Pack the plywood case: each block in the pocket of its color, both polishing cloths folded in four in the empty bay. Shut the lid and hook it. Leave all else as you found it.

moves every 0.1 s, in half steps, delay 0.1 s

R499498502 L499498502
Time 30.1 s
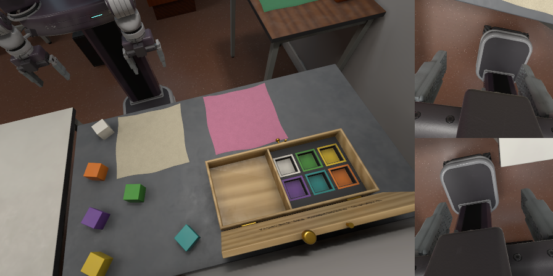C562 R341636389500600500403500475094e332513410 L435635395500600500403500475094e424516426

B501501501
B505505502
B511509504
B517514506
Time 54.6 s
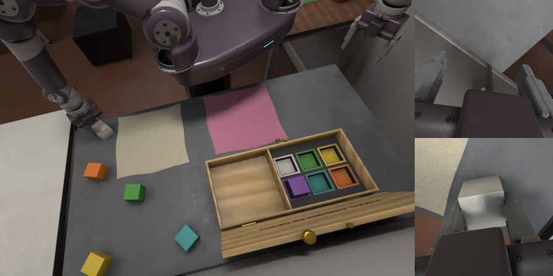C562 R378667353500600500426500433050e403543357 L611629385500600500433500574094e583510399

R503428499
R508408496
R527412475501504498500
R547430453501506498500
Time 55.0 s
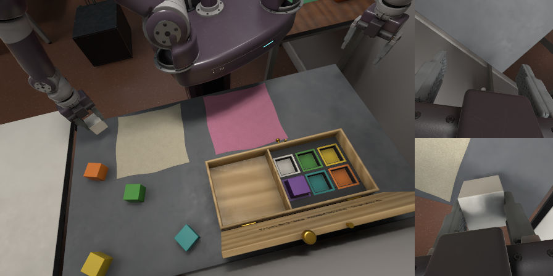C562 R379651352499600500426499433050e412529356 L611629385500600500433500574094e583510399

R563460437501506498500
R573486426499508497500
R578498423498508499500
R578500423498508499500
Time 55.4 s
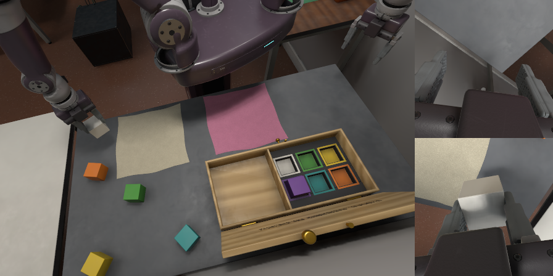C562 R395644335499600501422500438050e422522346 L611629385500600500433500574094e583510399

R578498423498508499500
R580498424498508499500
R580500426498508499500
R582500428499508497500
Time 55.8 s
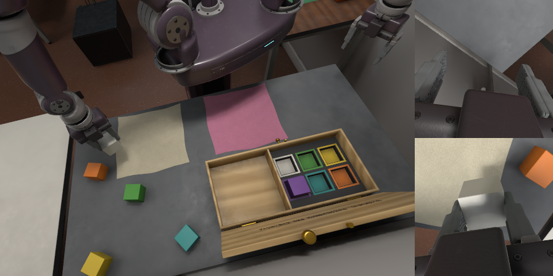C562 R410644320499600501418499442050e432521334 L611629385500600500433500574094e583509399

R585498430498508496500
R587498434497508498500
R591500442498508499500
R594500448499510497500
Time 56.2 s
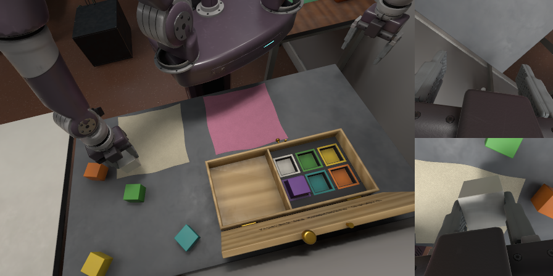C562 R428644304499600500415499448050e444521324 L611629385500600500433500574094e583509399

R600498455499510497500
R604498462498508499500
R607498472498508499500
R609498480499508497500
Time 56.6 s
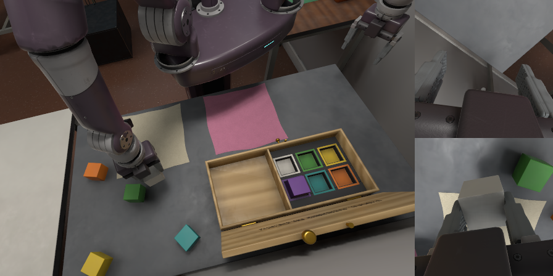C562 R450644294498600500411499454050e459521319 L611629385500600500433500574094e583509399

R607500489499508497500
R607500496499508497500
R609498505499508497500
R610498510499508497500
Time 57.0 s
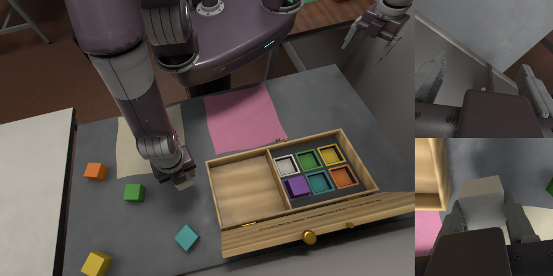C562 R474644292498600500409498459050e475521318 L611629385500600500433500574094e583509399

R608498516499508497500
R607500521501508496500
R606500522501510496500
R606498522499510497500
